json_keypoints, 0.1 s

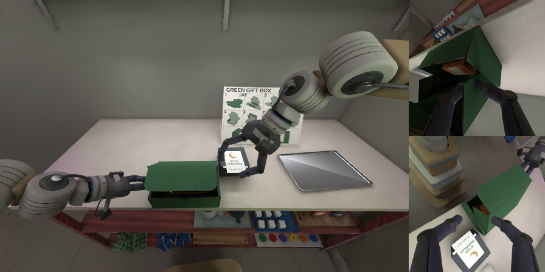R 343 -115 1009, -3 50 -87, 60 70 38, 54, tips 0 -36 146, 0 35 147. L 384 142 908, 48 -59 -65, 59 77 -26, 0, tips 0 5 144, 0 -9 147. Base. Head -6 40. Camera 110 -8 1323, 76 -8 -64, -11 -99 0
{"right": {"points": [346.4, -174.6, 1113.0, 320.9, -141.1, 994.7, 365.1, -88.9, 1023.1], "thumb": [0.0, -35.9, 146.1], "index": [0.0, 34.9, 146.5]}, "left": {"points": [326.9, 212.9, 986.7, 390.1, 150.2, 905.5, 378.3, 134.8, 910.7], "thumb": [0.0, 4.8, 144.1], "index": [0.0, -8.8, 147.5]}, "base": [0.0, 0.0, 0.000], "head": [-0.106, 0.697]}

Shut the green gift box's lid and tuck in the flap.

{"right": {"points": [359.6, -141.6, 1114.3, 320.0, -104.9, 1000.9, 375.8, -60.2, 1020.0], "thumb": [0.0, -36.0, 146.1], "index": [0.0, 34.8, 146.6]}, "left": {"points": [328.3, 212.8, 985.5, 390.4, 149.4, 904.1, 378.5, 134.1, 909.4], "thumb": [0.0, -9.9, 137.3], "index": [0.0, 29.1, 120.0]}, "base": [0.1, -0.2, 0.000]}
